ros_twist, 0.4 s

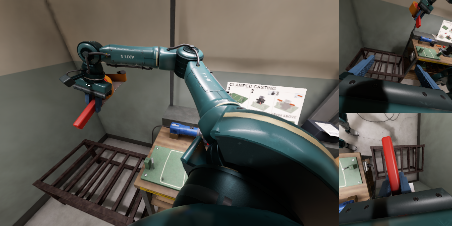R 557 -197 359, 23 23 -95, 82 47 31, 22. L 526 323 353, 30 -86 -42, -95 -32 -1, 110. Base. Head -53 35. Camera 83 -71 607, 49 -65 -58, -80 -60 0

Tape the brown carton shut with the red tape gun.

right_twist: {linear: {x: 0.004, y: -0.265, z: -0.001}, angular: {x: 0.13, y: -0.15, z: -0.80}}
right_gripper: {position: 0.000}
left_twist: {linear: {x: 0.000, y: 0.000, z: 0.000}, angular: {x: 0.00, y: 0.00, z: 0.00}}
left_gripper: {position: 0.110}
cmd_vel: {linear: {x: 0.000, y: 0.000}, angular: {z: 0.000}}
head: {pan: 0.00, tilt: 0.00}
